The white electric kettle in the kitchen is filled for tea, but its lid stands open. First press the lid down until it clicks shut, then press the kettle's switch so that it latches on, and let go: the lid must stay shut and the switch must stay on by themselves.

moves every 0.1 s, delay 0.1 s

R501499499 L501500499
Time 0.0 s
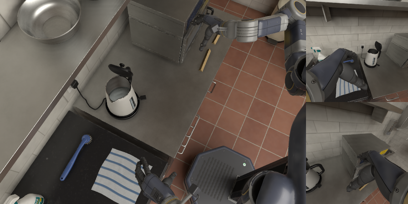C568 R541725410456590499476489596096t515488623i521606624m504606625r487607622l472604602e631713424 L501732281510575565592519464096t515512623i521394624m504394625r487393622l472396602e554767218

Rt507504501i500503499m500501500
Rt537527501i501509496m500509499r500504499
Rt558557487i503525486m500522495r499513495l497504497
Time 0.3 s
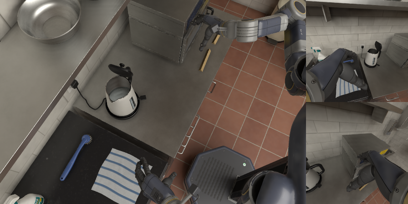C568 R541725410456590499476489596096t516489623i521606624m504606625r487607622l472604602e631712424 L501732281510575565592519464096t515512623i521394624m504394625r487393622l472396602e554767218

Rt550582467i505530479m500539482r497528485l494509493
Rt511588453i505530475m500535479r496531480l490516486
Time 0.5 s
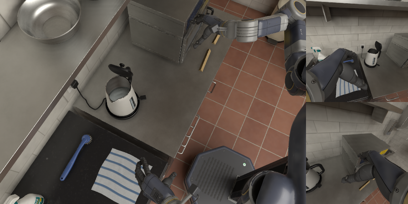C568 R541725410456590499476489596082t564525619i523621617m504622623r487615619l471605602e631712424 L501732281510575565592519464096t515512623i521394624m504394625r487393622l472396602e554767218

Rt486562464i503516485m501522484l491516485
Rt479531482i501505495m501507493r498509492l494508492
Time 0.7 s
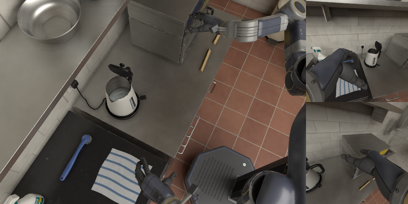C568 R541725410456590499476489596054t580570594i525635606m504644611r485633608l467611598e631712424 L501732281510575565592519464096t515512623i521394624m504394625r487393622l472396602e554767218

Rt489508497i499498502m500499501
Rt495494505i493474520m499473518r500491508l499499500
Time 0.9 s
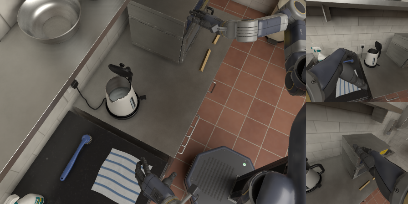C568 R541725410456590499476489596033t563599577i527641600m504651604r483642601l462619590e631712424 L501732281510575565592519464096t515512623i521394624m504394625r487393622l472396602e554767218

Rt492479511i491442527m499427517r502447520l502477512
Rt482465511i493422519m501401482r505408498l510438505
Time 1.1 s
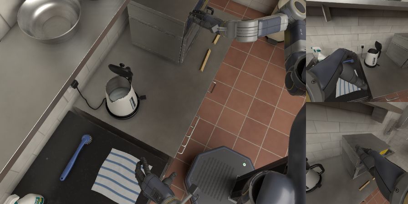C568 R541725410456590499476489596018t558597580i522625614m504635616r483636606l461616593e631712424 L501732281510575565592519464096t515512623i521394624m504394625r487393622l472396602e554767218

Rt471457501i497439505m503424453r507413458l515425476
Rt471463494m502466455r506452450l512448458
